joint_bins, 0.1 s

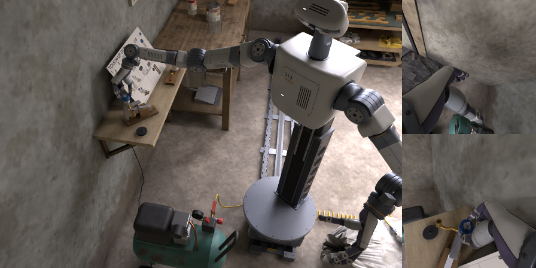R joints 39 57 13 38 63 -76 -33, 517 -713 180, 5 27 -96, 98 -20 0, 20, tips 15 23 124, 15 71 125, 6 45 63, -10 42 56, -22 41 51. L joints -4 55 33 125 -118 82 -73, 492 411 352, 61 -64 -47, -45 -76 46, 96, tips 15 12 123, 21 -106 124, 4 -106 125, -13 -107 122, -28 -104 102. Torso joints 812. Base. Camera 984 483 1215, -42 -53 -74, -76 65 -3

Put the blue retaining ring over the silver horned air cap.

127 128 128 127 128 129 127 14 128 128 128 128 128 128 128 128 128 128 128 128 128 128 128 128 128 128 128 128 128 128 255 128 128 128 128 128 128 128 128 128 128 128 128 128 128 128 128 128 128 128
